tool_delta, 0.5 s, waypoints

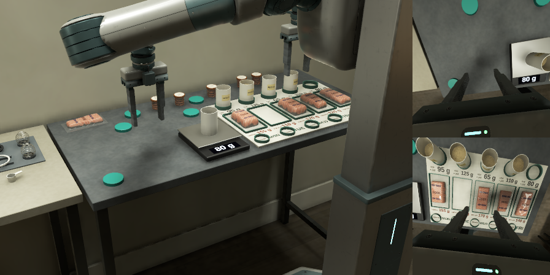R 314 589 1618, 0 100 0, 88 0 48, 74. L -184 627 1311, 1 100 0, 88 0 48, 76. Base. Camera 761, -1 47 88, 100 1 0

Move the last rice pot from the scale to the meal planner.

R484292501501500500500 L501498500501500500500 B500500500
